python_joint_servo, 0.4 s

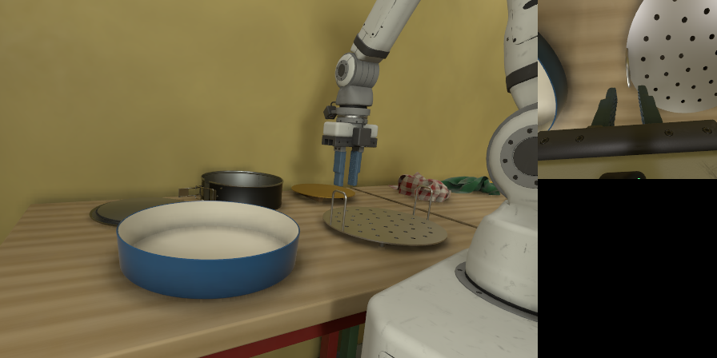R joints 15 10 131 0 40 -2, 417 -92 130, -1 1 -100, -21 -98 0, 28. Torso joints 518. Camera -12 479 249, 76 -63 -18, -63 -77 6
arm.servo_j([0.255, 0.173, 2.281, 0.006, 0.695, -0.043])
arm.gripper.move(0.028)
torso.move(0.518)

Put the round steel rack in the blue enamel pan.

arm.servo_j([0.251, 0.188, 2.287, 0.000, 0.674, -0.037])
